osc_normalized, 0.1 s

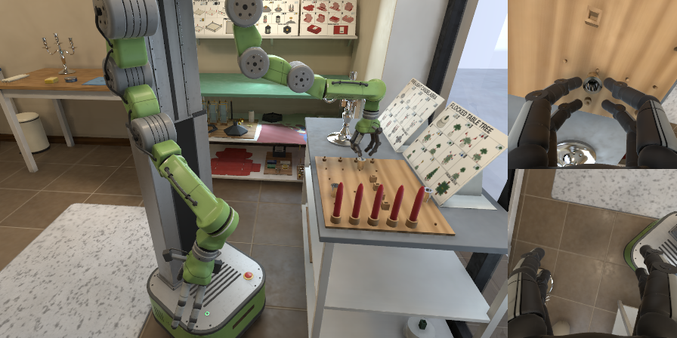R 341 -328 712, -20 -34 -92, -75 66 -8, 126, tips 18 -74 147, 18 74 147, -18 74 147, -18 -74 147. L 411 564 814, 1 0 -100, -65 -76 0, 28, tips 18 22 147, 18 -22 147, -18 -22 147, -18 22 147. Base. Camera 810 -601 1379, -57 66 -49, 76 65 -1

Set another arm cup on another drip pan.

[0.000, 0.000, 0.000, 0.000, 0.000, 0.000, -1.00, 0.000, 0.000, 0.000, 0.000, 0.000, 0.000, 0.000, 0.000, 0.000, 0.000, 0.000, 0.000, -0.001, -0.002, -0.045, 0.000, 0.000, 0.000, 0.55, 0.000, 0.000, 0.000, 0.000, 0.000, 0.000, 0.000, 0.000, 0.000, 0.000, 0.000, 0.000, 0.000, 0.000, 0.000]
